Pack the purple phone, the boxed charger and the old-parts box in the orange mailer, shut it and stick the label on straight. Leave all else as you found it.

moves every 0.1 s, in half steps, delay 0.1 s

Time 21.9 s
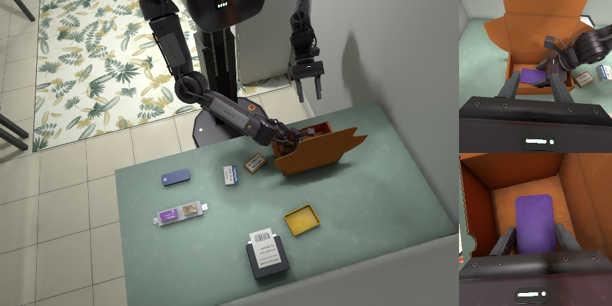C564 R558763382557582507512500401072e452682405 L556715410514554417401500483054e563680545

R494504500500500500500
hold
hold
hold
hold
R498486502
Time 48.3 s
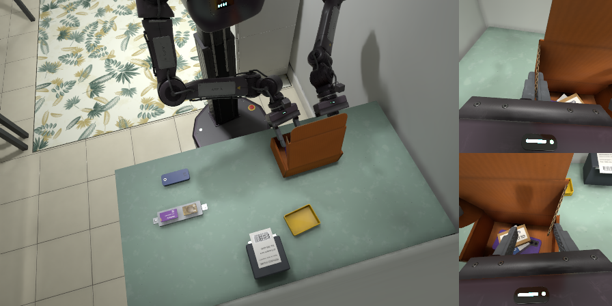C564 R539733378539560430413500451064e433687406 L582731383528538412405499469002e584681514

R489518520492482496500 L491516518470500491500
R491518520492484496500 L491518516472500491500
R491518518494484494500 L491518516472502491500
R492518514494484494500 L492518514474502491500
R492516512494486496500 L492516512478500491500
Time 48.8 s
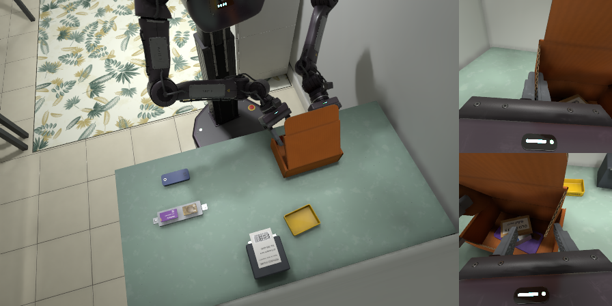C564 R537738382553553434421501438064e425687406 L580735387531510405405499469002e575688514

R496510510496490498500 L492512508484500493500
R496506506498494498500 L494506506492502496500
R494502502 L494504504496502498500
R490500502
R482494503
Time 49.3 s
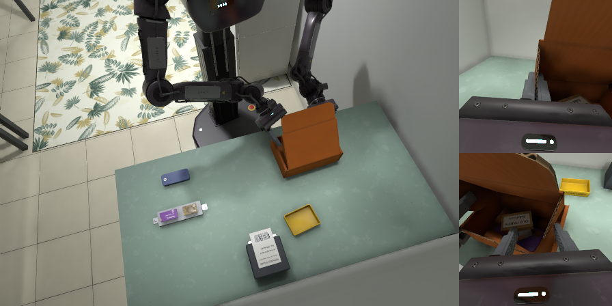C564 R536740383557551436425501434064e423686406 L580737388531501405405499469002e571691513

R474486507
R462476513500496500500
R450466512498490502500
R438456502498484504500
R436448492500476506500
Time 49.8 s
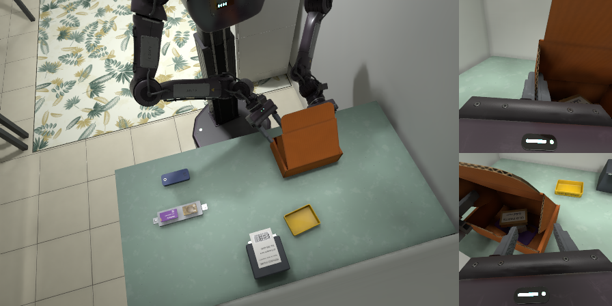C564 R524733385560552439430499429064e409680403 L580737388530501405405499470002e571691513

R443442478500470506500
R453440468498468508500 L498500502
R469444465498466510500
R489448464498466512500
R509452462498466514500
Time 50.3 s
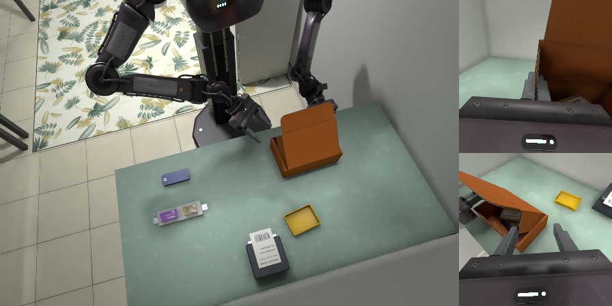C564 R514717377571557458454492411064e389658398 L579737388530501405405499470002e571691513

R527454463498466514500
R543460463497466516500
R557464468497468516504
R569468474497468516500
R579472483497468518500
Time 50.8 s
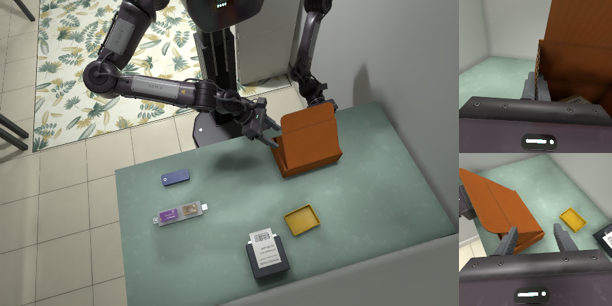C564 R525707368573565478483486403064e397652390 L579737388530501405405499470002e571691513

R588476493497470520500
R592480507497472522500
R591486523497472522500
R585490537497472522500
R572496550499476520500
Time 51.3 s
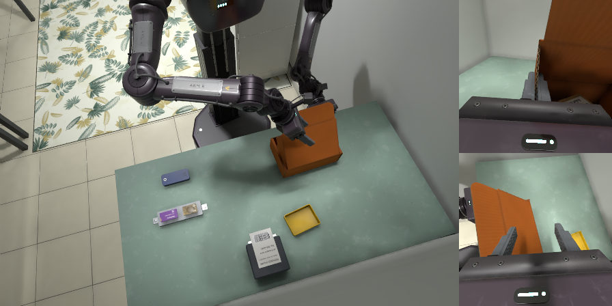C564 R550702369563578496514484402068e428647380 L579737388530501405405499470002e571691513

R556504556499482516500
R532512553500488512500
R513518544500492508500
R499524536
R491528532
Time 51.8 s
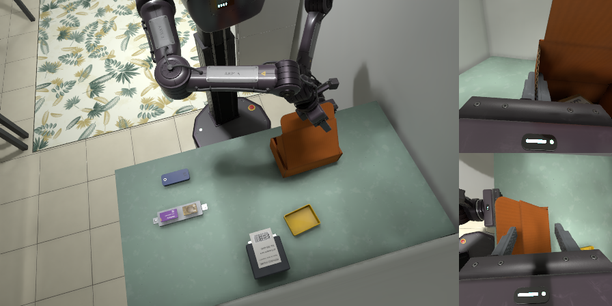C564 R561706383552585504529486405068e450643381 L580737388530501405405499470002e571691513

R487530528
R489530524
R491534520
R493540516
R496544508
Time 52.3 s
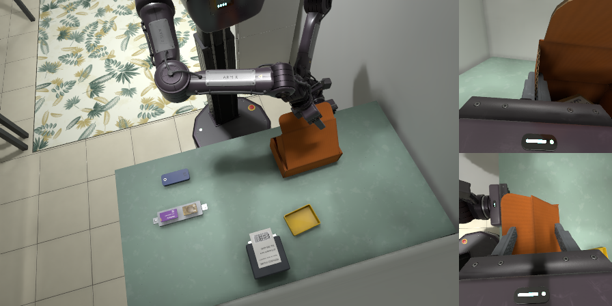C564 R559714389553585504529487405068e448647382 L579737388530499405405499470002e571691513

R498546500
R500544492
R500538486
R500526488
hold
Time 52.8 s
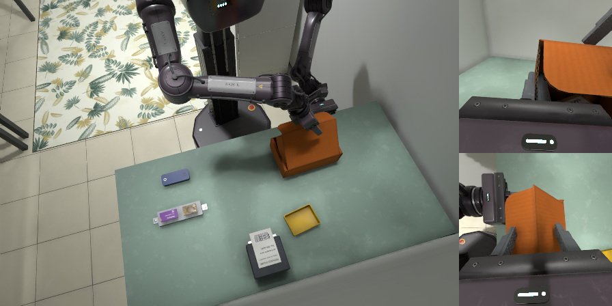C564 R559724388552585505529487405068e449652384 L580737388530500405405499470002e571691513

R496498504
R494486512
R494486512
R496490508
R496496504
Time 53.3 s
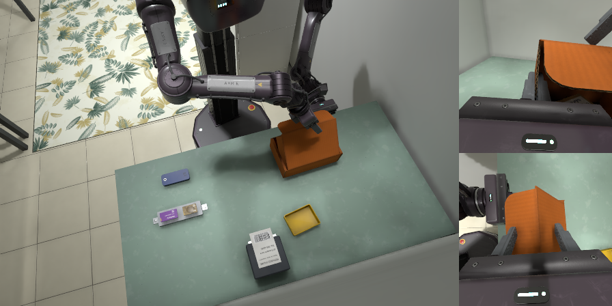C564 R559722390553585504529487405068e448651383 L580737388530500405405499470002e571691513

hold
hold
L498500500502498500523
hold
hold
hold
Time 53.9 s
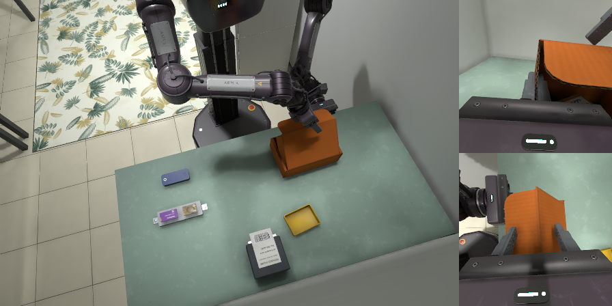C564 R559721390553585504529486405068e448651383 L580737388530500405405499470003e571691513

L498498500
hold
L496498506
L493498516
L489498530500500500507
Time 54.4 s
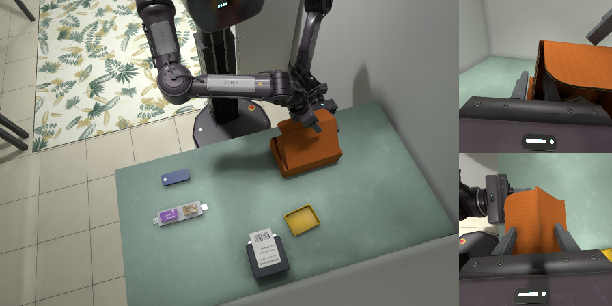C564 R559722390552585504529487405068e448651383 L580737389531501405405499469025e571691513

L484498548
L490500562502500502515
L504502570508500502500
L526504569514498502528
L548506560522498505500
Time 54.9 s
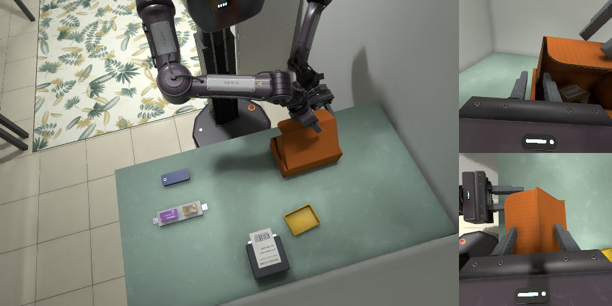C564 R559721390553585504529487405068e448651383 L578738403531505405405499469035e574686523

L565506536528498507518
L572502506532498509500
L569500474534498511513
L562496448536498511500
L552494430536500509513
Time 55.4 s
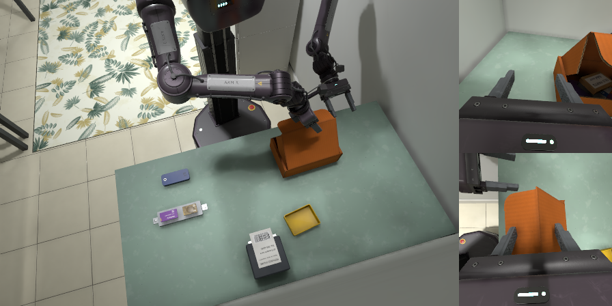C564 R559722390552585504529487405068e448651383 L597739407531535412406500467080e590669526

L543494417536500509500
L531496411536500511511
L521494411536502513500
L511496414536502513506
R498498500 L499500420536502513500
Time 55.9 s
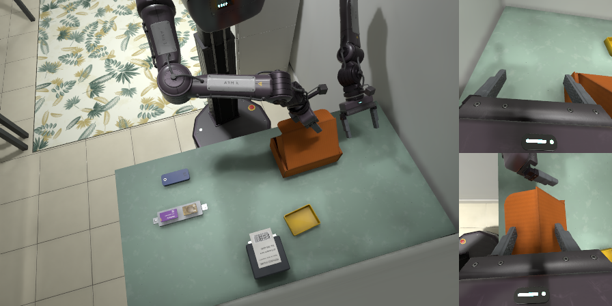C564 R559722390552585504529487405068e448651383 L608738385527562426406501467103e593671510

L484502433536502513500
L474504447536504511500
L463508465536504511500
L455512480534504513500
L454520492530504511500
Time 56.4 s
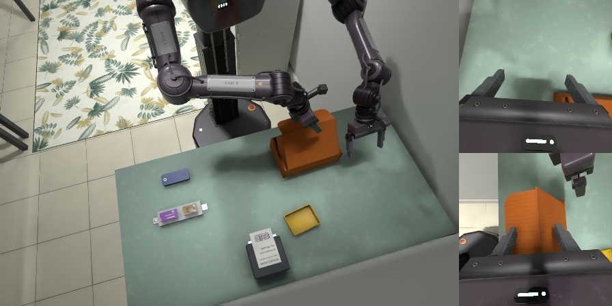C564 R559721390552585504529487405068e448651383 L604740368517585451405501469109e588674479

L462532499524504507500
L474540503516502505500
L486542506
L492532508
L493518516500500500500
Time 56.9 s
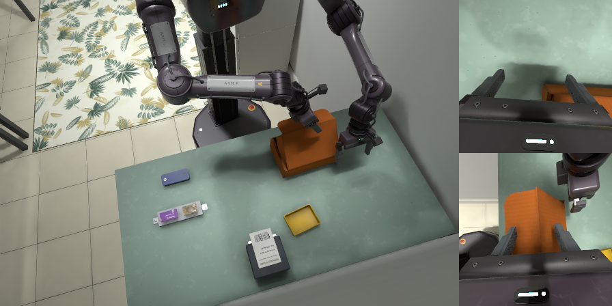C564 R559721390552585504529487405068e448651383 L596750367510594467404500471109e582674466

R496502500 L493506516
R496504500 L496500512
R496510498 L496498508
R494518496498502500500
R494522494
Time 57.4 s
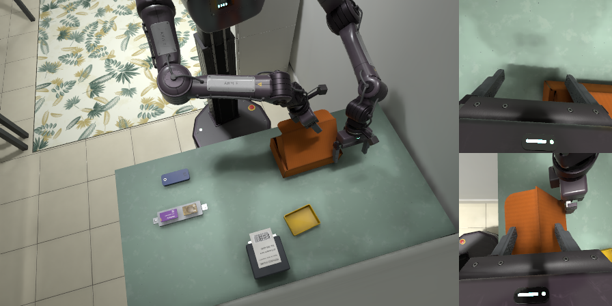C564 R559723390553585504529487405068e448652383 L595751369510594467404500471109e582675468

R492526494
R494528494 L498500502
R496528492 L498500502
R498526494
R498528494
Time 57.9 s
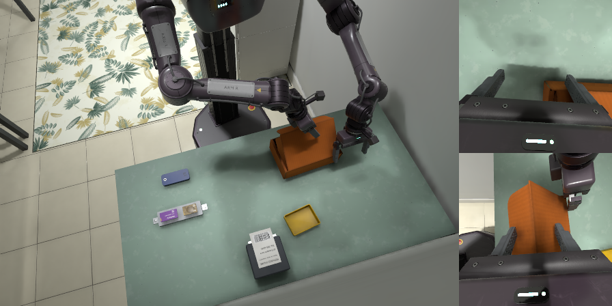C564 R558729389553585504528486405068e448655384 L595751369510594467404500471109e582674468

R498530494
R498528494
R498526494
R498526496
R496526500
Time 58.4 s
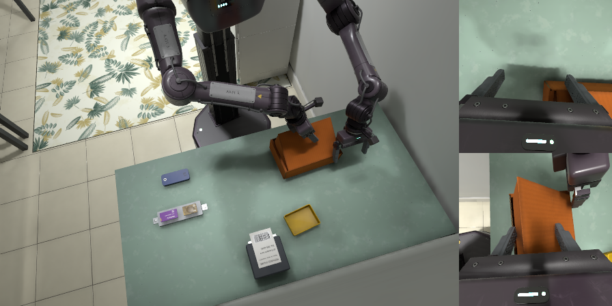C564 R558736388553585504529487405069e449657386 L595751369509594467404499471109e582674468

R496522504
R496516506
R494514508
R494512506
hold
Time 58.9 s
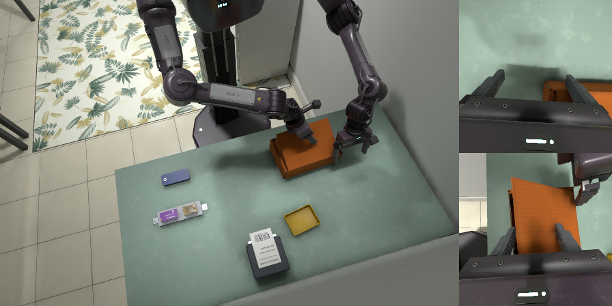C564 R558740389553585502528485405070e449659387 L595751369509594467404499471109e582674468

hold
R496506504
R496506506504500502503
R494508506
R492510510502498500510 L498496502
R490514514502496502500 L498488502
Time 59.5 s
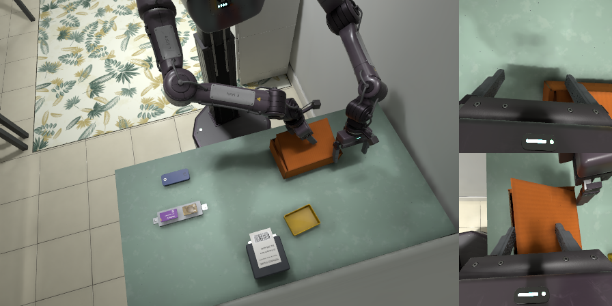C564 R558741389553585502528485405070e448659387 L595752369509594467404499471109e582674468

R487518516504496502514 L498474504
R490522510 L498458504e502496500
R492526510502498502500 L498456502e500496498
R492526508 L498466502
R494522506 L498478502
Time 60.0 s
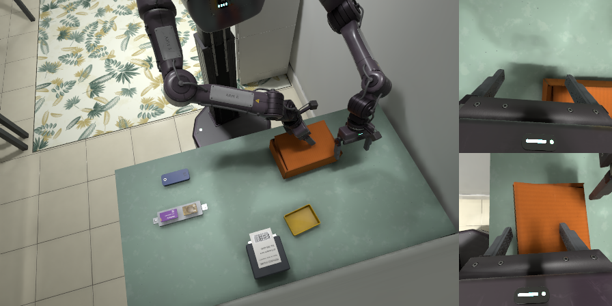C564 R557745391553585504531485406085e449661388 L595744370510594467404500472109e584674470

R494520506 L498488502
R494514504
R494510504
R494506504
R494498504
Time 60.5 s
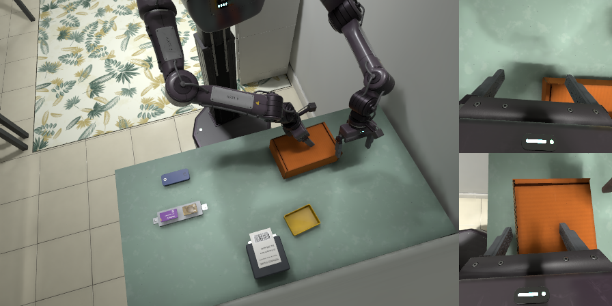C564 R557748392553585504531485406085e449662388 L595742370510594467404500472109e584674470

R494484504 L498498500
R496464502
R498456502
R498466502
R498476502
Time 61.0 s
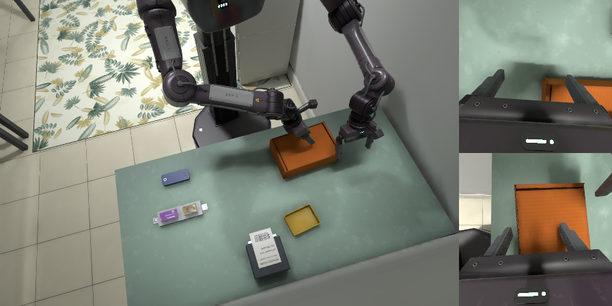C564 R556741392552585504531486406084e448659386 L595742370510594467404500472109e584673469

hold
hold
hold
hold
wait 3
L496498502
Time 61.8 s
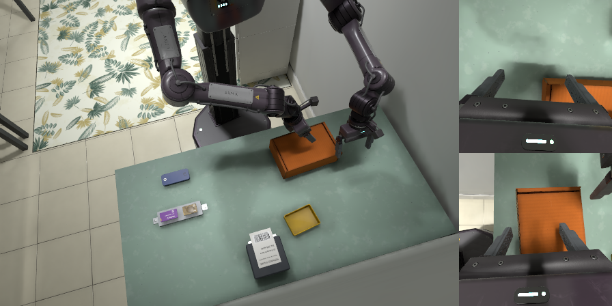C564 R556739392552585505531486406084e447658386 L595742370510594467404500472109e584673469

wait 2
R494496488502504496500
R491496472504508494496
R484494447508514490500
R478492425511520484492
R473492413513524480500
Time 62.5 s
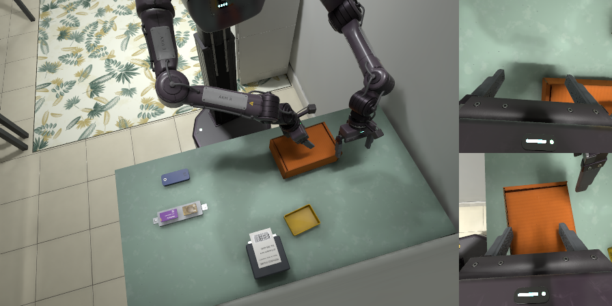C564 R554739383557582504522489403077e443659385 L595742370509594467404500472109e584674469

R473492411515526480496
R473494415515528480500 L498496504
R475494419513528478497
R474496425513528478500
R474498429515528480496
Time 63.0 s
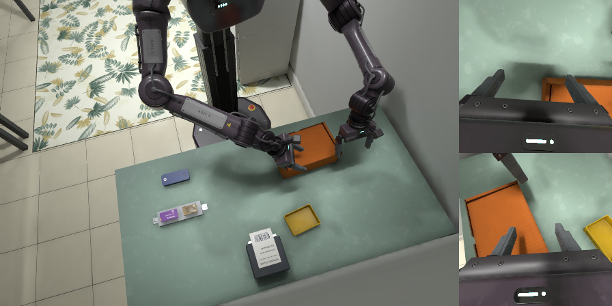C564 R547737357574568496493502400069e429663386 L595742370510594467404500472109e584674470

R474500433515528480500
R476500439515528478497
R476502445515528478500
R476502449513528480496
R476502451513528480500 L498498502
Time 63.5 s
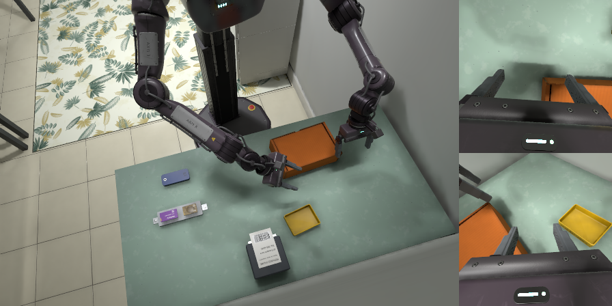C564 R540738340583554484469520407058e425669390 L595742370510594467404500472109e584674470

R475504455515528480497
R475506459515528480500
R477504463513528480496
R477504467513528480500
R477504469515528478496
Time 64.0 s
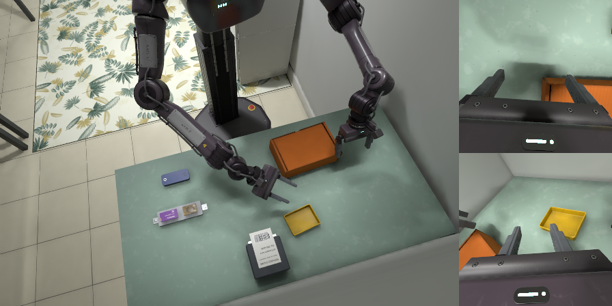C564 R534740329585543469453537420051e423674394 L595742370510594467404500472109e584674470

R475506471515528478500
R475506473515528480497
R475506475515528480500
R477504479513528480496
R477504481513528480500
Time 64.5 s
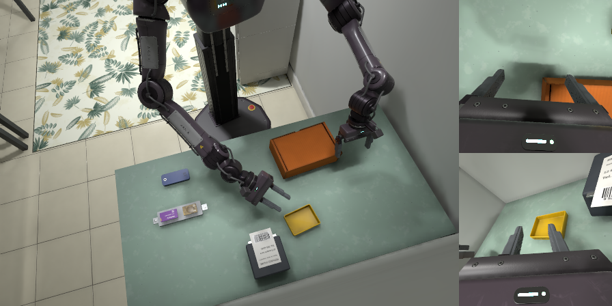C564 R527742320581531451443560444040e423683402 L595742370510594467404500472109e584674470

R477504483515528480494
R476504485515528480500
R476504485513528480500
R476502487513528480500
R476500489515528480500
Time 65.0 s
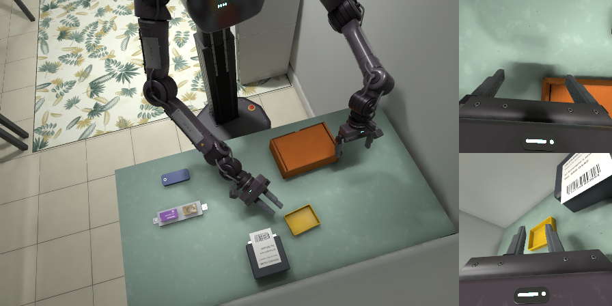C564 R521744315571524434444577468034e425688409 L595742370510594467404500472109e584674470

R476500491515528480500
R476500491515528480500
R476498491515528480500
R476498493513528480500
R476498493513528480500
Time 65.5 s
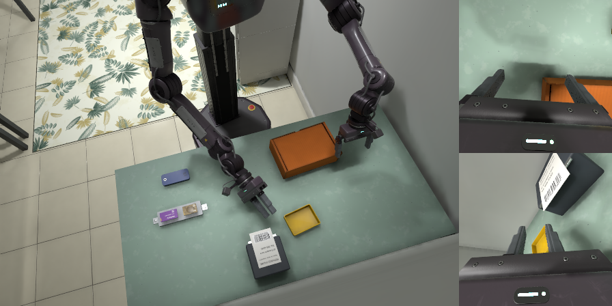C564 R515744312557523421453588492034e427692415 L595742370510594467404500472109e584674470

R476494493515528480500
R476492493515528478500
R476492493513528480500
R476490493515528480500
R476488493515528480500
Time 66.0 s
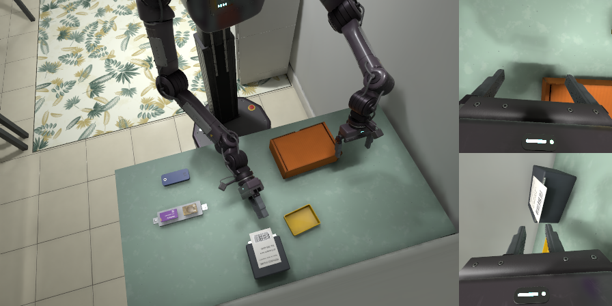C564 R509743310539525412472595515034e431695421 L595742370510594467404500472109e584674470

R478486493513526482500
R480488495513524484500
R484490497508518488500
R490494500504510492500
R494496500502504496500
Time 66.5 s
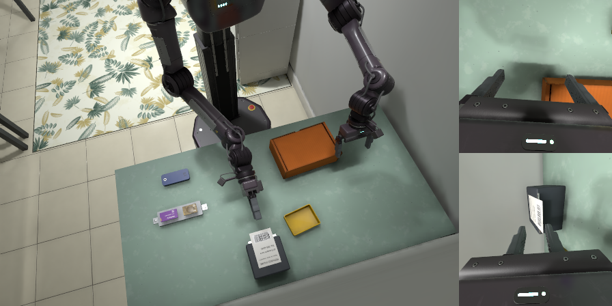C564 R504741309524531408491595529034e436697425 L595742370510594467404500472109e584674470

hold
hold
hold
R500502494
R500506486
R503514478
